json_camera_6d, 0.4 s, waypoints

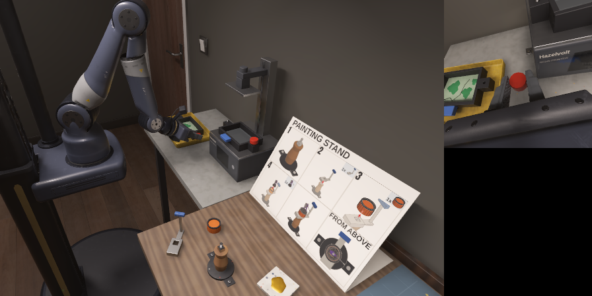R -102 -52 1207, 65 19 73, 61 44 -66, 28. Base. Camera 699, 2 -84 -54
{"arm": {"position": [-0.102, -0.052, 1.207], "rotation": [0.448, -0.876, -0.176, 0.611, 0.444, -0.656], "gripper": 0.028}, "base": [0.000, 0.000, 0.000]}

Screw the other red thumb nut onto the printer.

{"arm": {"position": [-0.089, -0.096, 1.152], "rotation": [0.411, -0.901, -0.139, 0.690, 0.408, -0.598], "gripper": 0.023}, "base": [0.000, 0.000, 0.000]}
